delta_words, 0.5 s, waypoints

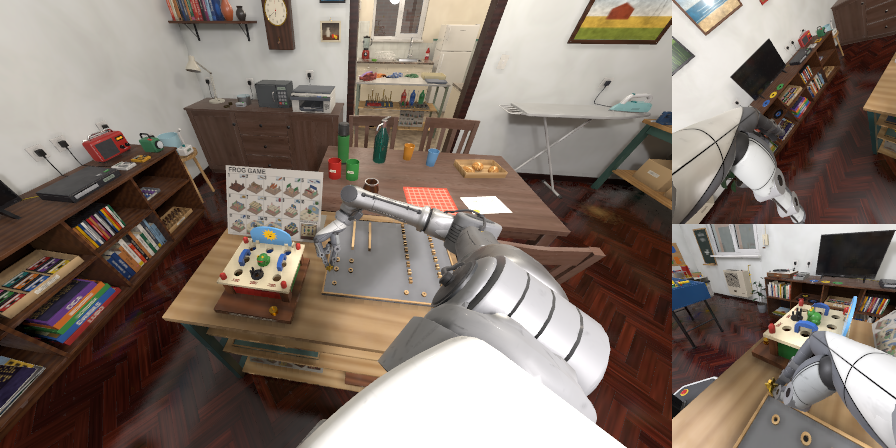R -25 602 468, 8 83 -55, -100 5 -7, 0, tips 17 41 134, 19 55 136, 7 47 70, -11 42 66. L -512 226 -141, 0 100 0, 84 -1 -55, 104, tips 9 10 133, 25 -112 135, 6 -113 135, -11 -113 131. Base. Head -42 42. Camera 718, 0 67 74, 100 0 0

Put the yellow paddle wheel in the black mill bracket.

R left 62 up 47 near 13 tipaway 22 ccw 28t501510497i501491497m500500500r500500500 L left 1 tipaway 0 B500500500
